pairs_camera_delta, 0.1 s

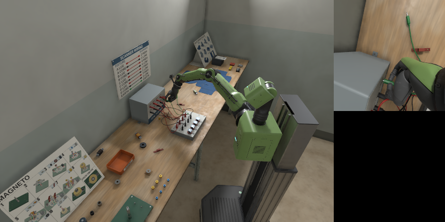R -15 -80 1697, -72 67 -20, 23 49 84, 0, tips 16 35 106, 19 55 109, 7 45 63, -10 43 56. Base. Camera 1059, -1 -79 -61

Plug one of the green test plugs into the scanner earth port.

position x=-3 y=-2 z=+1 rotation rx=+0.8 ry=+0.1 rz=+0.2 thumb thumb_x=+4 thumb_y=+19 thumb_z=-11 index index_x=+4 index_y=-19 index_z=-14 middle middle_x=+0 middle_y=+0 middle_z=+0 ring ring_x=+0 ring_y=+0 ring_z=+0 | base forward=+0 left=+0 turn_left=+0.0
